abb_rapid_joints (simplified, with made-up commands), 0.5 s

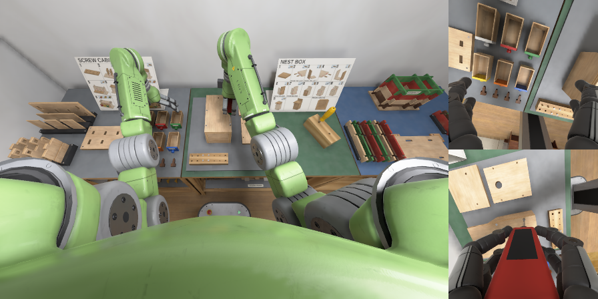R joints -21 9 83 23 115 153 -35, 540 -28 278, 1 -1 -100, -99 16 -1, 34, tips 19 -24 146, 18 26 145, -18 27 146, -18 -24 145. L joints 14 3 85 19 129 136 -140, 552 312 223, 0 0 -100, 26 -96 0, 126, tips 19 89 137, 18 -89 137, -18 -89 137, -18 89 137. Torso joints 810. Base. Head 0 65. Camera 95 1 794, 42 0 -91, 0 -100 0
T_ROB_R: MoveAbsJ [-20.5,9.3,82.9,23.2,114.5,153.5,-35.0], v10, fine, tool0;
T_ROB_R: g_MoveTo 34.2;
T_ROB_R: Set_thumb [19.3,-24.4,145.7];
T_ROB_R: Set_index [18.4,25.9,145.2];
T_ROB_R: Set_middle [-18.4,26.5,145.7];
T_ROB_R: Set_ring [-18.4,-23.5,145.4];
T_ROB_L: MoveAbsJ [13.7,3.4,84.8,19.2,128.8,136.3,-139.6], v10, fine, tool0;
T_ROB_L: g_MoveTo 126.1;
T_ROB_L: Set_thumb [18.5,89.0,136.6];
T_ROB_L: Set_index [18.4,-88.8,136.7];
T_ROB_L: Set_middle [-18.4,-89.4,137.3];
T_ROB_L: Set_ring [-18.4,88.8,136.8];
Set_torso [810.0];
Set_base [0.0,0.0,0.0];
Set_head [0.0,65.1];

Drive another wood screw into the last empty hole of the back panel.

T_ROB_R: MoveAbsJ [-20.5,9.1,80.1,25.4,116.0,151.8,-33.7], v30, fine, tool0;
T_ROB_R: g_MoveTo 19.3;
T_ROB_R: Set_thumb [18.8,15.7,122.9];
T_ROB_R: Set_index [18.4,-26.8,111.4];
T_ROB_R: Set_middle [-18.4,-27.3,110.9];
T_ROB_R: Set_ring [-18.4,26.6,112.2];
T_ROB_L: MoveAbsJ [13.6,4.2,84.0,18.9,128.9,136.1,-139.4], v10, fine, tool0;
T_ROB_L: Set_thumb [18.5,88.9,136.7];
T_ROB_L: Set_index [18.4,-88.8,136.6];
T_ROB_L: Set_middle [-18.4,-89.3,137.4];
T_ROB_L: Set_ring [-18.4,89.2,136.1];
Set_base [-0.2,-0.2,0.0];
